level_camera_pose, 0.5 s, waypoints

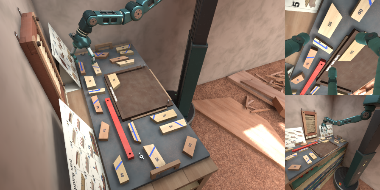R -330 647 919, 0 100 0, 92 0 38, 92, tips 0 -54 152, 47 27 153, -46 27 152. Base. Camera 872, 0 72 69, 100 -1 0
R418662480500600500592500538092t500500500i500500500m500500500 B500500500

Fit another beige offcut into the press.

R418693480500600500592500538092
